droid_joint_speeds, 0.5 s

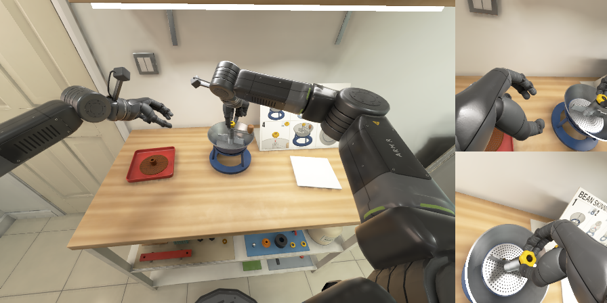R joints 97 35 -88 86 57 -95 90, 596 -230 196, 2 2 -100, 74 -67 0, 21, tips 17 28 124, 24 64 125, 6 64 125, -10 42 56, -22 42 51. L joints 91 29 -83 80 87 -41 61, 615 -8 243, -6 -71 -71, -100 9 0, 44, tips 15 -17 124, 24 -76 125, 7 -76 125, -10 -40 66, -22 -39 60. Torso joints 315. Base. Head -20 41. Camera 86 -28 552, 69 -26 -68, -34 -94 1

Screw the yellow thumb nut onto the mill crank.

[0.14, -0.49, -0.33, -0.81, 0.47, -0.47, 1.01, 0.76, 0.002, -0.034, 0.008, 0.004, 0.022, 0.006, 0.001, 0.022, 0.007, 0.000, -0.002, 0.000, 0.000, 0.000, 0.000, -0.01, 0.00, 0.00, 0.01, -0.01, 0.01, 0.00, 0.54, 0.000, 0.000, 0.000, 0.000, 0.000, 0.000, 0.000, 0.000, 0.000, 0.000, 0.000, 0.000, 0.000, 0.000, 0.000, 0.004, 0.000, 0.000, 0.000, 0.00, 0.00]
